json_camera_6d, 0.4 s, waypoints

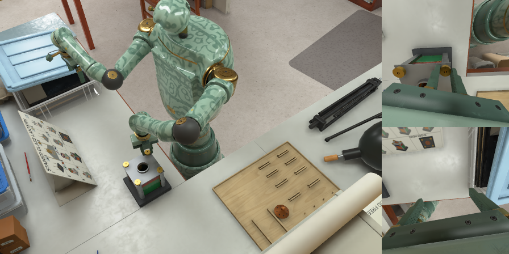R -558 -258 1554, 3 64 77, -66 -57 49, 110. L -198 111 1446, 3 63 78, 95 -26 18, 26. Base. Camera 2142, -2 -64 -77
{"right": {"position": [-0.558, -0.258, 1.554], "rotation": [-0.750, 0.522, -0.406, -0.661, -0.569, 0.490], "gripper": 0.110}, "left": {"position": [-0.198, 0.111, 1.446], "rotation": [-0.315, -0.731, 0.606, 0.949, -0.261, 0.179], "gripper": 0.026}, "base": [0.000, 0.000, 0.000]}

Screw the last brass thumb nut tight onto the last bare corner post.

{"right": {"position": [-0.558, -0.258, 1.554], "rotation": [-0.750, 0.522, -0.406, -0.661, -0.569, 0.490], "gripper": 0.110}, "left": {"position": [-0.198, 0.113, 1.447], "rotation": [0.540, -0.659, 0.523, 0.841, 0.405, -0.358], "gripper": 0.000}, "base": [0.000, 0.000, 0.000]}
